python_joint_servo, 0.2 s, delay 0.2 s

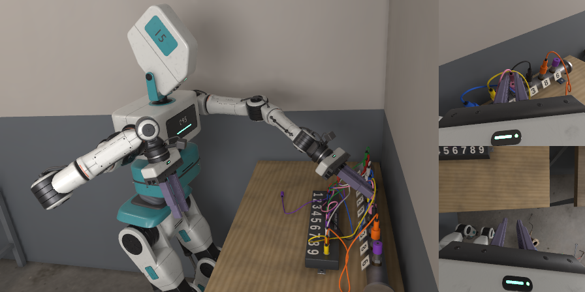R joints 148 89 -117 132 -78 102 -136, 336 -361 1049, 25 0 -97, 0 -100 0, 27. L joints 91 0 -104 43 54 -34 58, 809 -21 994, 84 -21 -50, -24 -97 0, 13. Torso joints 343. Base. Camera 942 -1180 1659, -45 81 -39, 89 44 -11
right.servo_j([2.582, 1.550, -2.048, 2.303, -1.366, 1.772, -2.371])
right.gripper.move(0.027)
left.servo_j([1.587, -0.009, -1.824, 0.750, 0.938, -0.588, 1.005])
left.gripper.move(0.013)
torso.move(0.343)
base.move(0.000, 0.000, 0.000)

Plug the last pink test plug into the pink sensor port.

left.servo_j([1.585, -0.005, -1.830, 0.759, 0.918, -0.589, 1.022])
left.gripper.move(0.000)
